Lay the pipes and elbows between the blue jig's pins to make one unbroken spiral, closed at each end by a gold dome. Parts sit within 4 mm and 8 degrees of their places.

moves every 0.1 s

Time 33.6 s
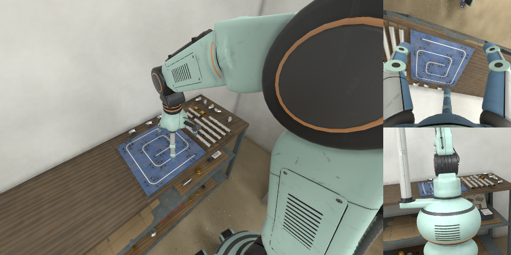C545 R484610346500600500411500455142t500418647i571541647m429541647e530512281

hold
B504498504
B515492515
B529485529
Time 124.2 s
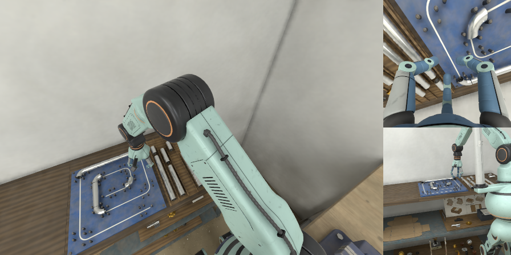C545 R440662354493600502414493551040t500472646i524514647m476514647e493543310

R530500538499512498500i499500500
R530500538499512498500
R531500539500512499500
R531501539500512499500
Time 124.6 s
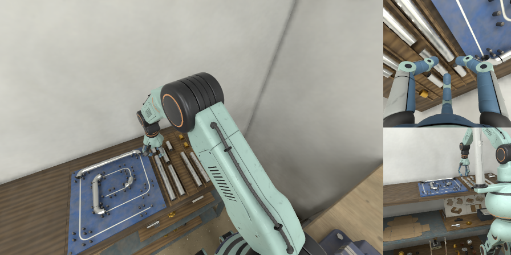C545 R454662371495600501425496565040t500472646i524514647m476514647e499546318

R531501539499512498500
R530501539500512498500
R530502539500512499500
R530505538500512499500
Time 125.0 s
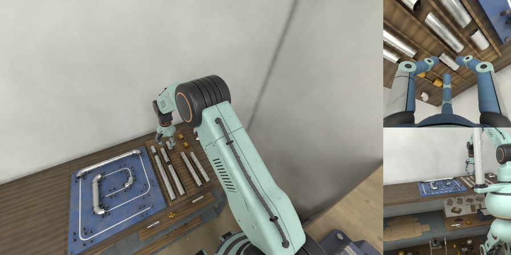C545 R467663388497600501438498578040t500472646i524514647m476514647e505551326

R531507538500511498500
R527508534500510498500
R523508530500509499500
R517506522500507499500
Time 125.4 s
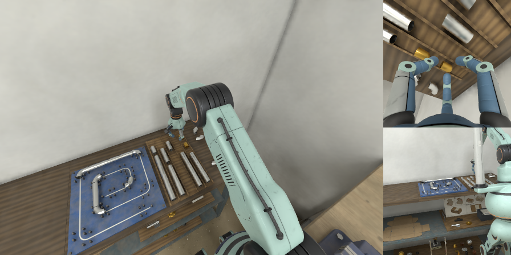C545 R480666403499600500451500587040t500472646i524514647m476514647e510561334

R511504514501504499500
R505502507501502500500
hold
hold
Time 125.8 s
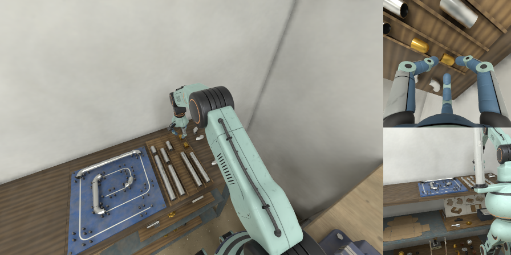C545 R483667407500600500455500589040t500472646i524514647m476514647e511564336

hold
R500505500
R500511500
R500514500
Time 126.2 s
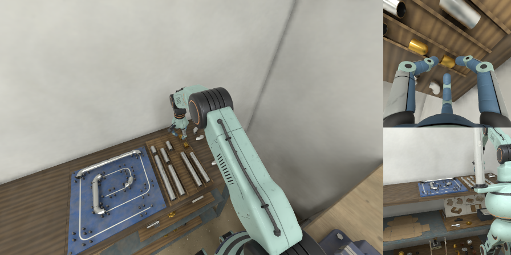C545 R483670407500600500454500589040t500472646i524514647m476514647e511565337

R499513500
R498509499
R496507498
R495505497
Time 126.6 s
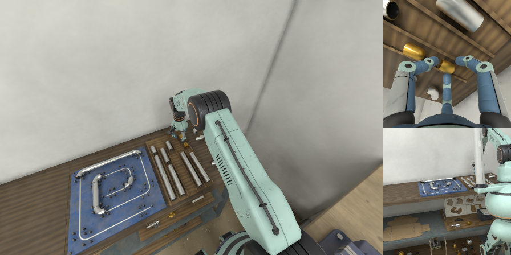C545 R481674407500600500454500589040t500472646i524514647m476514647e510567338

R495503497
R497502498
hold
hold
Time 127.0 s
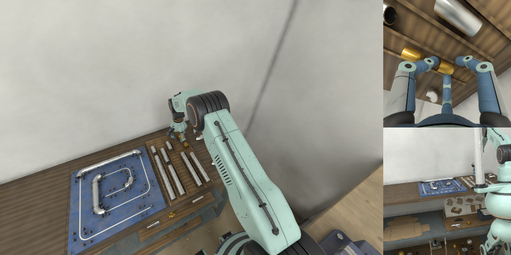C545 R480675406500600500454499589039t500472646i524514647m476514647e509568337

Rt500506500i494496500m506497500
Rt500512500i489493500m511494500
Rt500512500i489493500m511494500
Rt500502500i498499499m502499499
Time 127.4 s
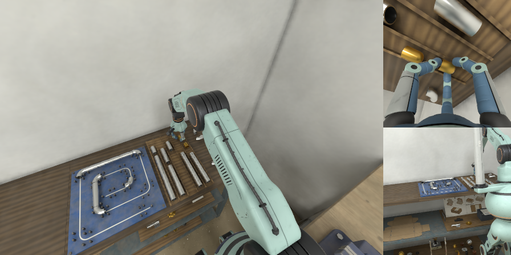C545 R480674406499600500454499589027t500480648i518510649m480512649e509568337

R500501500t500501497i495498496m507495495
Rt500504496i491496493m511492492
Rt500503497i493497496m509494495
Rm507496497
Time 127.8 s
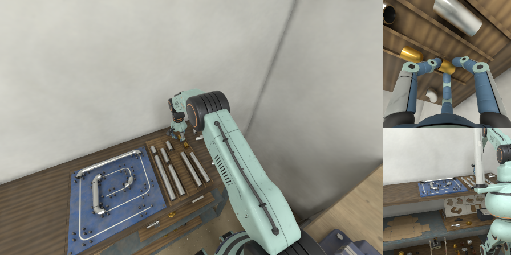C545 R480675406500600500454499589027t500479645i519510646m481511646e509568337

Rt500503499i492498497
hold
hold
R500494500
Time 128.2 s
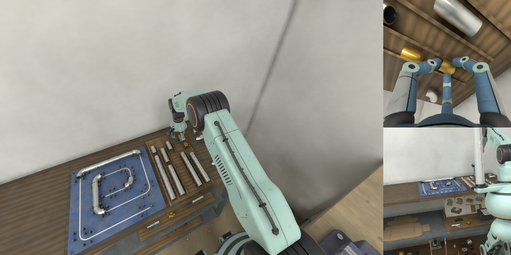C545 R480675406500600500454500589027t500479646i519510646m481511646e509568337

R500488499i492499497
R498482498500499500500
R495479495500497500500i494499498
R489476488500494500500
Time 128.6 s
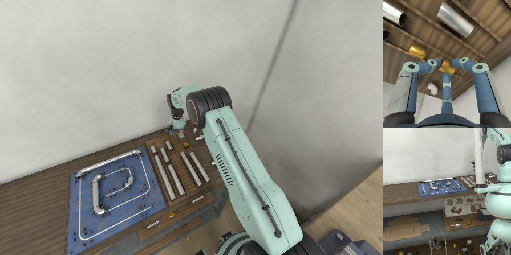C545 R479666404499600501452499587026t500479646i517510646m481511646e510563335

R482477479499490500500
R474485471499485500500
R468495466500481500500
R465500462500480500500
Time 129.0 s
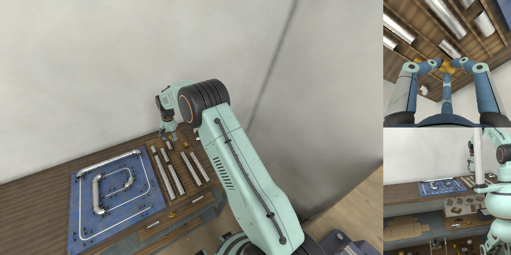C545 R467661391499600500432499573026t500479646i517510646m481511646e505555328

R464500460500479500500
R464500459499478500500
R463500459499478501500
R463500459499479501500
